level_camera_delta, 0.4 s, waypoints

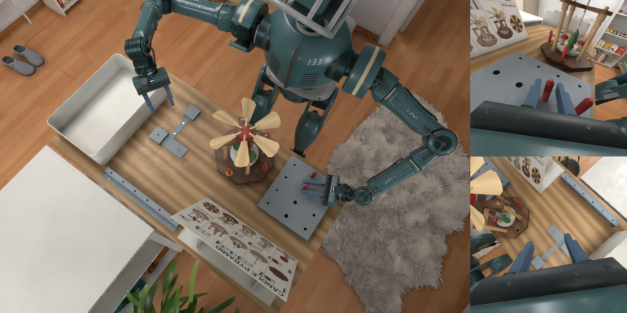R -259 975 559, 20 87 -45, -91 0 -41, 60. L 266 1203 328, -90 34 25, 27 0 96, 30. Base. Camera 2078, 0 94 35, 100 1 0

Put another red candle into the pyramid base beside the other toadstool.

R500500500 L500500500500500500470 B500500500
